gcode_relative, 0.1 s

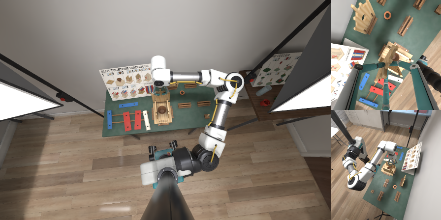R 522 -71 252, 4 0 -100, -99 11 -4, 12, tips 0 -8 200, 12 8 199, -12 8 199. Base. Camera 107 -18 989, 35 -7 -93, -21 -98 0

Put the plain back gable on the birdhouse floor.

G91 G1 X-0.2 Y0.0 Z-6.0 A0.0 B0.0 C0.0 S18.7
